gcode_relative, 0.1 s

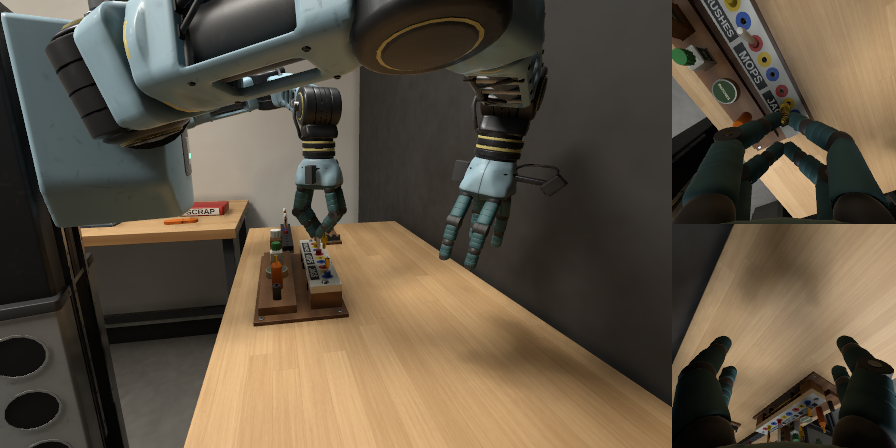R 506 -280 151, -6 13 -99, -91 -41 0, 110, tips 19 -63 131, 19 63 131, -19 63 131, -19 -63 131. L 341 -61 146, 0 2 -100, 71 -70 -1, 2, tips 19 10 131, 19 -8 131, -19 -6 130, -19 6 130. Base. Camera 105 -625 309, 42 87 -25, 90 -43 -1

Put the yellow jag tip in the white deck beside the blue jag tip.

T1 G91 G1 X0.2 Y0.4 Z0.0 A0.0 B0.0 C0.0 S109.8
T2 G91 G1 X0.5 Y-0.7 Z-7.5 A0.0 B0.0 C0.0 S0.0
